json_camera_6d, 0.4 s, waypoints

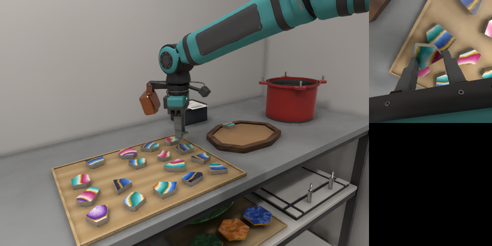R -14 26 815, 4 94 33, -17 33 -93, 42. Camera 359, -4 -94 -33
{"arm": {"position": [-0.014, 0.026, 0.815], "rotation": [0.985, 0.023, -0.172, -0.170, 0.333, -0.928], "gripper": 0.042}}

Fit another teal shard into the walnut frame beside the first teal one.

{"arm": {"position": [0.083, -0.001, 0.882], "rotation": [0.834, -0.215, 0.508, 0.550, 0.253, -0.796], "gripper": 0.032}}
